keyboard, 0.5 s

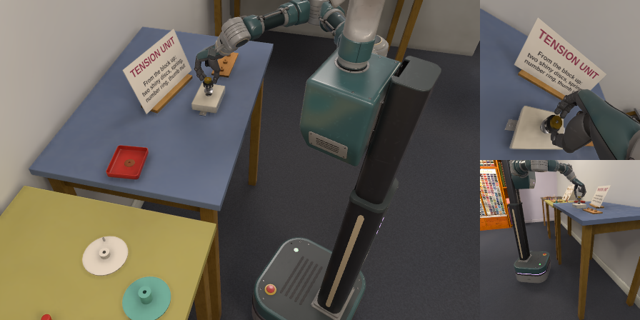R -97 821 1181, 0 100 -1, -84 0 55, 32, tips 12 22 124, 24 69 125, 7 69 125, -10 41 62, -21 40 56. Base. Camera 1798, 1 72 69, 100 -1 0

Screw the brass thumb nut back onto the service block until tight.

> s1 x1 thumb 2 3 0 index 0 1 0 middle 0 1 0 ring 0 -1 4 little 0 0 4 B 0 0 0.1
